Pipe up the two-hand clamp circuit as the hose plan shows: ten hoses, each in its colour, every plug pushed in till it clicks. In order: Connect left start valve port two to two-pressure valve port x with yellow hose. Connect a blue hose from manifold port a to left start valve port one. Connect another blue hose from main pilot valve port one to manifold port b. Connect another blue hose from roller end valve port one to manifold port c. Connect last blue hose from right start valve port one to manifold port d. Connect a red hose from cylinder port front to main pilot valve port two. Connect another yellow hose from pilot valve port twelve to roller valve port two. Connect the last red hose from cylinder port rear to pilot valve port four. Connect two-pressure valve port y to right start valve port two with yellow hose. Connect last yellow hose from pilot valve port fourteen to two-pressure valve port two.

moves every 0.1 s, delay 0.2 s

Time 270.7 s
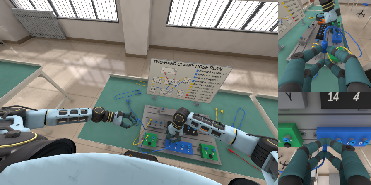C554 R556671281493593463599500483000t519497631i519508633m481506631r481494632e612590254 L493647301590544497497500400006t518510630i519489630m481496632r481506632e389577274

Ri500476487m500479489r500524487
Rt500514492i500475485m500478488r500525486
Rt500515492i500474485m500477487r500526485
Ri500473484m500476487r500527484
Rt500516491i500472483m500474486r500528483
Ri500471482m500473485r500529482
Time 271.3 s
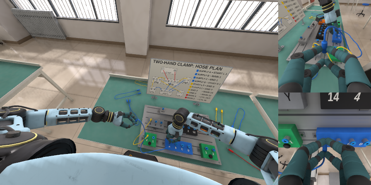C554 R556671281493593463599500483000t519498630i519508632m481506631r481494632e612590254 L493647301590544497497500400006t518510630i519489630m481496632r481506632e389577274

Rt500517490i500469481m500472484r500531481
Rt500518490i500468480m500471483r500532480
Rt500519489i500468479m500470482r500533479
Rt500519488i500467478m500469481r500533478
Rt500520487i500466476m500469479r500534476
Rt500521487i500465475m500468478r500535475
Ri500464474m500467477r500536474
Rt500522486i500463473m500466476r500537473
Rt500522485i500462472m500465475r500538472
R502507498t500523485i500461471m500464474r500539471
R502504498t500523484i500461469m500463473r500539469
R502501498t500524483i500460468m500463471r500540468
R502498498i500459467m500462471r500541467
R502498498t500519487i500464474m500467477r500536474
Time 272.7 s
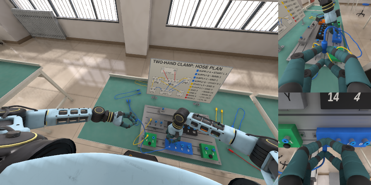C554 R556671281493593463599500483000t519499630i519507632m481506630r481494632e612590253 L493646300590544497497500400006t518510630i519489630m481496632r481506632e389577274

Rt500505495i500482488m500485491r500517489
Rt500490500i500502497m500505499r500497497
Rt500487502i500508499m500510501r500491499
Rm500511501r500491499
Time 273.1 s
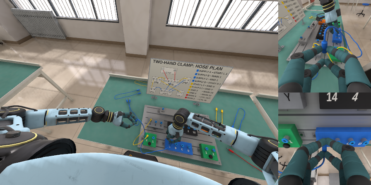C554 R556670280494593464599500483000t519497629i519507632m481506630r481493632e612589252 L493646300590544497497500400006t518510630i519489630m481496632r481506632e388577274

Rm500509501r500492500
Rt500498500m500503500r500497500
hold
R500494501r500501500
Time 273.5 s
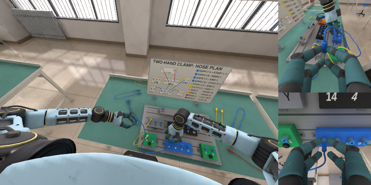C554 R556670280494593464599500483013t519485631i519514631m481516631r481484631e612589253 L493646300590544497497500400006t518510630i519489630m481496632r481506632e389577274

R501486504m500499500
R501473508501499500500r500501500
R501462511503496500500
R500453514507488499500
